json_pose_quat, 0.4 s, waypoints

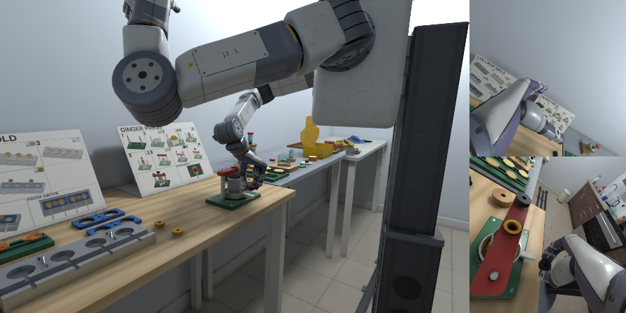R 350 -85 84, 0 0 -100, -50 -86 0, 22, tips 15 27 125, 24 64 126, 6 64 126, -10 43 56, -22 42 51. L 552 137 605, 24 -91 -34, -95 -29 9, 96, tips 15 12 123, 21 -106 124, 4 -106 125, -13 -107 122, -28 -104 102. Base. Camera 2 779 368, 42 -89 -19, -90 -43 1
{"right": {"position": [0.350, -0.085, 0.084], "rotation": [0.001, -0.965, 0.260, 0.002], "gripper": 0.022, "thumb": [0.015, 0.027, 0.125], "index": [0.024, 0.064, 0.126], "middle": [0.006, 0.064, 0.126], "ring": [-0.010, 0.043, 0.056], "little": [-0.022, 0.042, 0.051]}, "left": {"position": [0.552, 0.137, 0.605], "rotation": [0.373, 0.673, -0.465, 0.438], "gripper": 0.096, "thumb": [0.015, 0.012, 0.123], "index": [0.021, -0.106, 0.124], "middle": [0.004, -0.106, 0.125], "ring": [-0.013, -0.107, 0.122], "little": [-0.028, -0.104, 0.102]}, "base": [0.000, 0.000, 0.000]}

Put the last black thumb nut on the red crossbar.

{"right": {"position": [0.396, -0.078, 0.145], "rotation": [0.002, -1.000, 0.013, 0.003], "gripper": 0.007, "thumb": [0.016, 0.044, 0.120], "index": [0.023, 0.056, 0.123], "middle": [0.006, 0.055, 0.122], "ring": [-0.010, 0.042, 0.057], "little": [-0.021, 0.042, 0.051]}}
